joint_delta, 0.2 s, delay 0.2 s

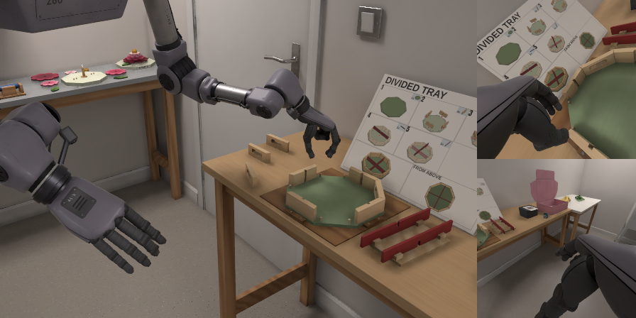R joints -18 12 130 32 -69 18, 379 -203 180, 0 51 -86, 100 0 -1, 96, tips 15 -12 123, 26 105 124, 5 106 125, -16 106 122, -40 102 103. L joints -8 17 98 -13 -63 52, 429 440 87, 3 2 -100, -74 -67 -4, 33, tips 15 -23 124, 23 -71 125, 5 -71 126, -11 -40 66, -27 -38 59. Torso joints 586. Base. Camera 879 -606 610, -51 74 -43, 82 57 -1

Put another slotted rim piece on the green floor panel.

R500499500498500499500t500500500i500500500r500500500 L323551621462438716499t500500500i500501500m500501500r500499500l500500499 B500500500
